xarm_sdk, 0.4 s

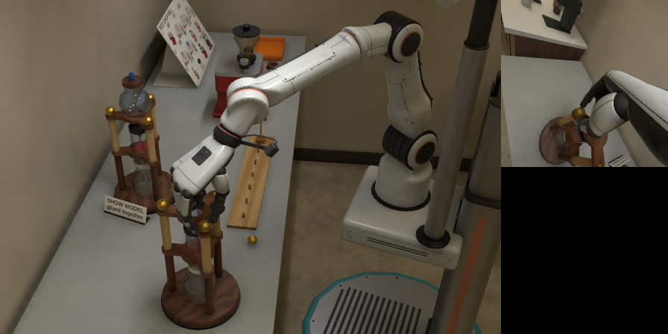R 415 551 329, 1 0 -100, 54 84 1, 16, tips 19 40 176, 25 91 178, 9 63 99, -14 59 88, -31 58 79. Base. Camera -102 1466 1244, 32 -74 -59, -92 -40 -1
arm.set_servo_cartesian([415.2, 550.7, 328.8, 179.7, 0.3, 147.1])
arm.set_gripper_position(99)
arm.move_thumb(18.5, 39.9, 176.2)
arm.move_index(24.9, 91.3, 178.0)
arm.move_middle(9.5, 63.0, 98.9)
arm.move_ring(-14.0, 59.5, 87.9)
arm.move_little(-30.6, 58.4, 78.7)
base.move(0.0, 0.0, 0.0)

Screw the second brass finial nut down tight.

arm.set_servo_cartesian([415.3, 550.7, 328.6, 179.8, 0.3, 147.1])
arm.set_gripper_position(0)
arm.move_thumb(3.1, 52.4, 175.4)
arm.move_index(38.9, 79.9, 177.1)
arm.move_middle(9.4, 62.9, 98.9)
arm.move_ring(-14.1, 59.5, 88.2)
arm.move_little(-30.1, 58.4, 78.7)
base.move(0.1, 0.2, 0.0)
